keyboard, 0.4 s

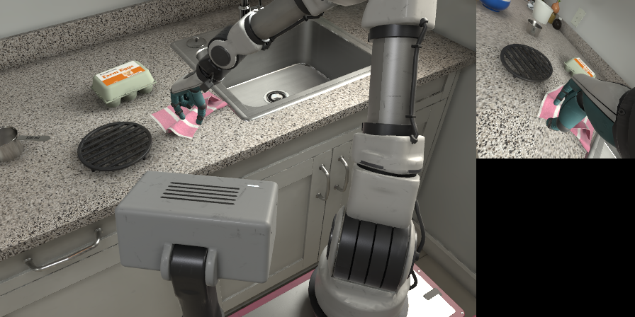R -144 657 870, 0 100 0, -88 0 47, 19, tips 15 23 124, 15 71 126, 6 43 74, -10 40 66. Camera 1625, -3 68 74, 100 4 0

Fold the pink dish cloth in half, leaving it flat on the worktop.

> a12 f33 s5 q8 x1
